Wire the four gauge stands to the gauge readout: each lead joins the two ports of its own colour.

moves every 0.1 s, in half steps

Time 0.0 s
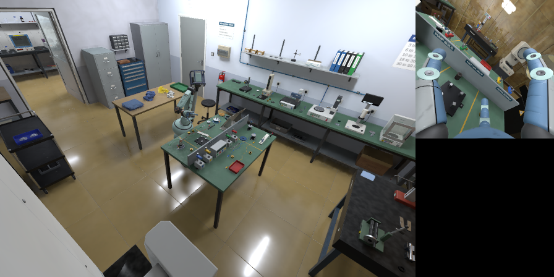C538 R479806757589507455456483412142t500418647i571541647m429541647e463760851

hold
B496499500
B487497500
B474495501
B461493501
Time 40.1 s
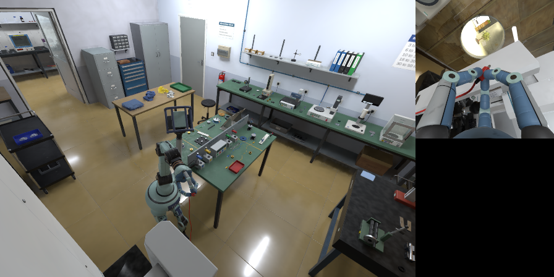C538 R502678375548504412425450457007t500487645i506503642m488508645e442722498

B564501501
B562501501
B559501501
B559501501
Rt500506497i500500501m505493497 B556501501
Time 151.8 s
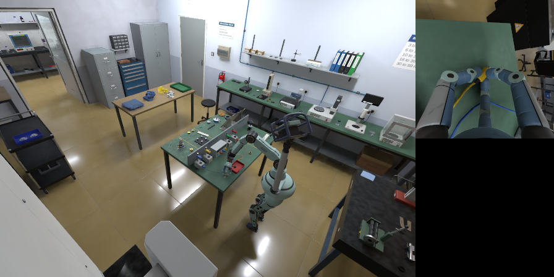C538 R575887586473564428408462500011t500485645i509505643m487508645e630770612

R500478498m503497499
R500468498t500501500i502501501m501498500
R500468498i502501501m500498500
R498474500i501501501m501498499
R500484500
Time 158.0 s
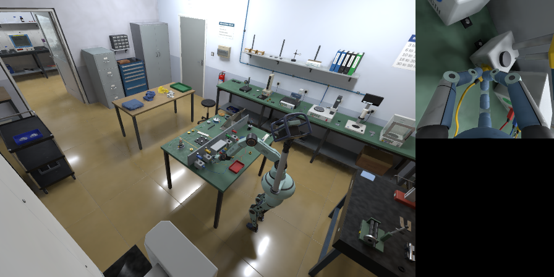C538 R537877634444567548530463588004t500487645i503501641m488507645e625766594

Rt500513492i497500499m515486489
Rt500511494i501502501m512488491
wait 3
Rt500506497m506493496
R500500502t500499500i500499500m500499500
Rt500498500i502501500m498501500
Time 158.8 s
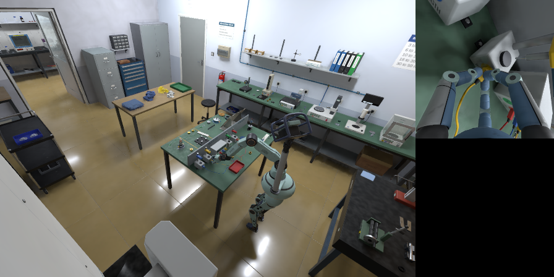C538 R537877634444567548530463588007t500486645i504503641m487508646e625766594

Rt500496500i504502500m497502500
R500500500t500494500i509505502m495503500
Rt500492501i511506504m494503501
Rt500495501i510506504m496502501
R502498498i508504503
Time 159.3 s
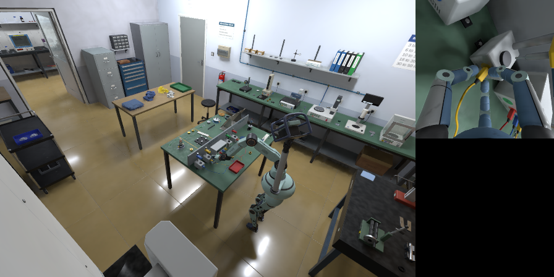C538 R538877634444567548530463588024t500478646i514508644m481511646e625766594

R508488494i506503502
R513474487i506503502
R523458481500502500500
R531446476500504500500i501501501
R535434474502506500500
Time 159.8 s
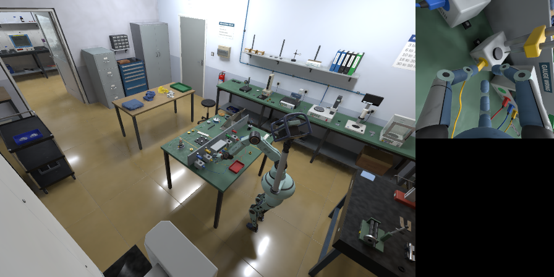C538 R543867630444567549532463587029t500478646i520512647m481511647e630757591

R539428474502508502500
R543420476504512504500
R549416480506516504500
R558418489504522504500
R566424503504526502500
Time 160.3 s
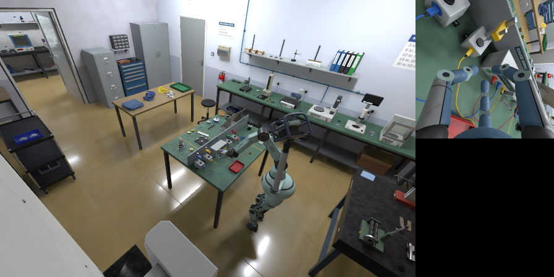C538 R557845625450563559546461580029t500478646i520512647m481511647e644742583

R573432514502528500500
R579438524502532498500
R580446532500534498500
R580452536500534496500
R580454540498536496500
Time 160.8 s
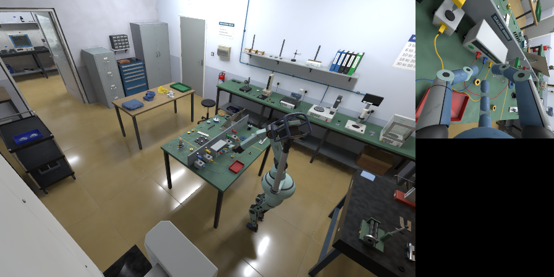C538 R579830633469563571566460564029t500478646i520512647m481511647e660731581

R582454542496538496500
R582456540494538498500
R578456538494538498500
R574458536492536498500
R566462535492534500500
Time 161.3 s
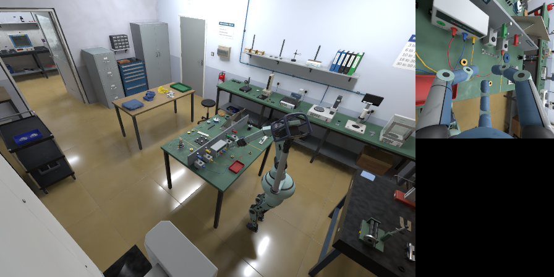C538 R601818643494568573583463542029t500478646i520512647m481511647e673726581

R549472528494526500500
R533480518496518500500
R516490507498510500500
hold
hold
hold
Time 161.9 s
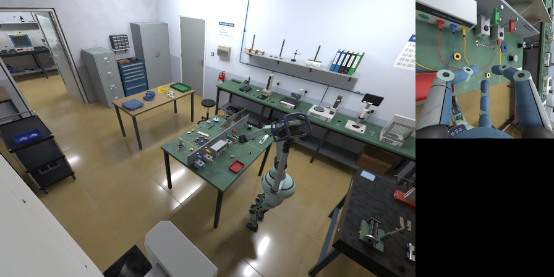C538 R607815646502570571588465533029t500478646i520512647m481511647e677725581

B500501501
B501502506
B501504512
B502506519
R500500500 B503508526
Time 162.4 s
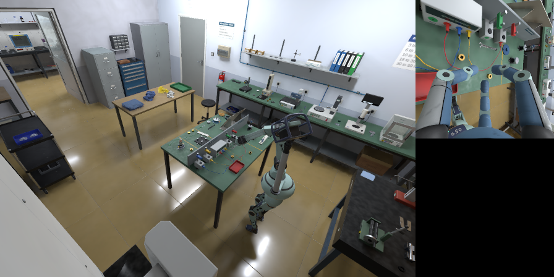C538 R603814641499570571586464537029t500478646i520512647m481511647e676725580

B504510533
B505512538
B506514544
B506515549
B507517555
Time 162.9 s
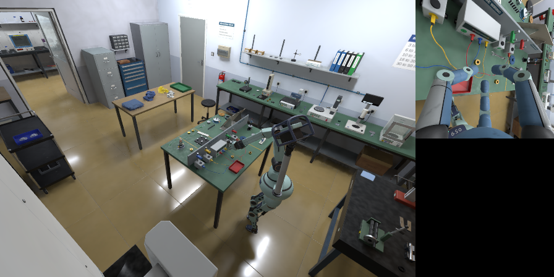C538 R586815620488570570579464550029t500478646i520512647m481511647e669725572

R500500500 B507519561
B507521564
B508522568
B509523572
B509524577
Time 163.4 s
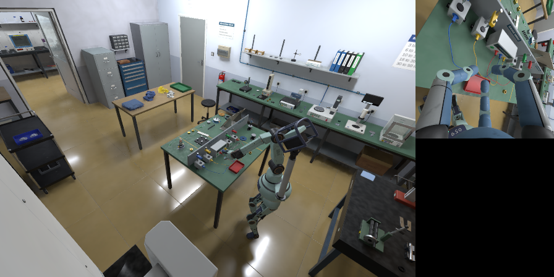C538 R568815583470570565564464568029t500478646i520512647m481511647e660725557

B509525580
B509526582
B509527583
B509527584
B509527584
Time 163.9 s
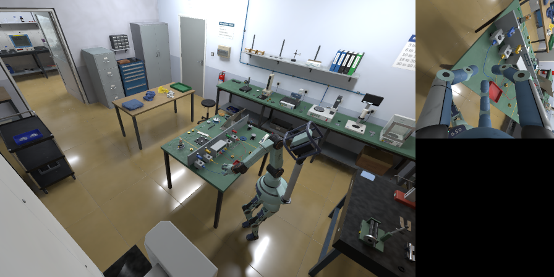C538 R559815538454570554543464583029t500478646i520512647m481511647e655725537

B510528587
B510527586
B509526583
B509526583
B509527583
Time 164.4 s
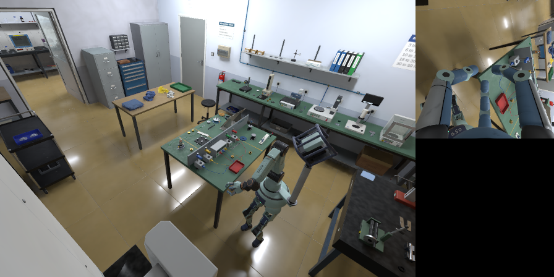C538 R567815481438570535511464593029t500478646i520512647m481511647e656725515

B509526579
B509524575
B508523574
B508522570
B508521565
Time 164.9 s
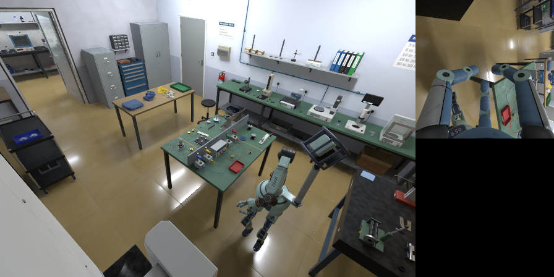C538 R584815444431570518488464593029t500478646i520512647m481511647e663725497

B507520562
B506518556
B506516552
B506513544
B505512538
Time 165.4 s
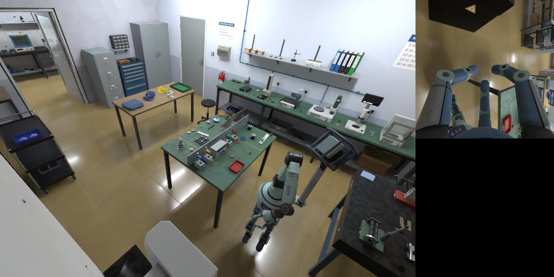C538 R607815415429570502468464588029t500478646i520512647m481511647e672725486

B504511534
B503508527
B503506520
B502504514
B501503508
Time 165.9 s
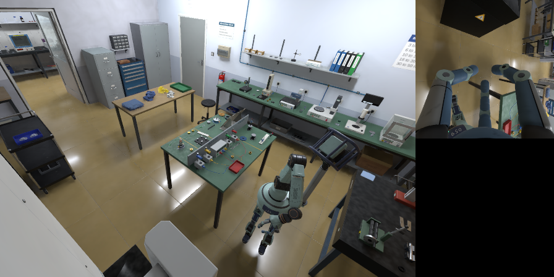C538 R617815406429570496460464585029t500478646i520512647m481511647e676725481

hold
hold
hold
hold
hold
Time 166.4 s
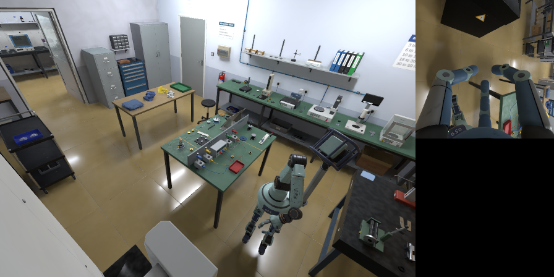C538 R617815406429570496460464585029t500478646i520512647m481511647e676725481

hold
B501500499
B505500494
B510501488
B516502481
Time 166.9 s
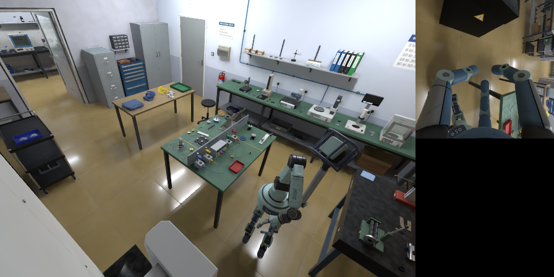C538 R615814406429570497462465585029t500478646i520512647m481511647e675725479

B522503475
B528503469
B532503464
B537503458
B542503452
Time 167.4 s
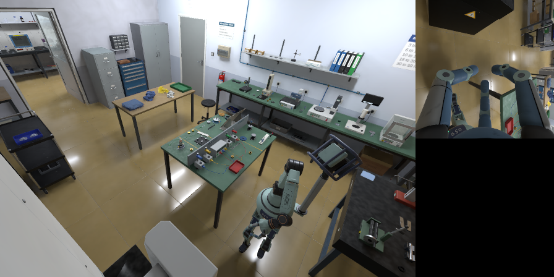C538 R596814401429570506472464589029t500478646i520512647m481511647e665725467

B547503446
B551503442
B555503437
B559503433
B561503430
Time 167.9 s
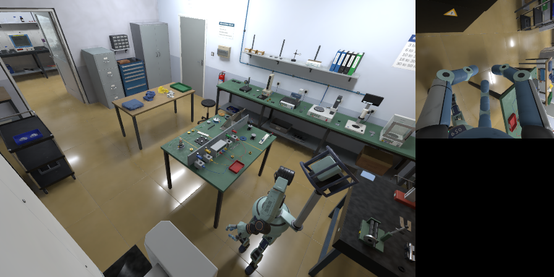C538 R556814399433570524496464593029t500478646i520512647m481511647e642725448

B564503426
B566503424
B569503421
B571503419
B573503416
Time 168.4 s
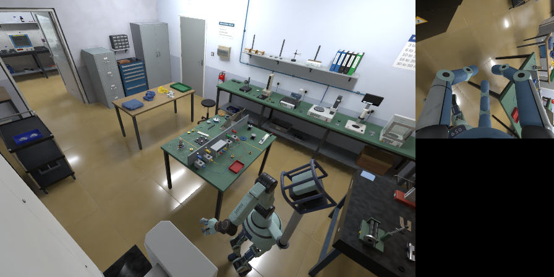C538 R515814408442570540520464591029t500478646i520512647m481511647e608725431

B575503415
B575503414
B573503416
B573503417
B573503416
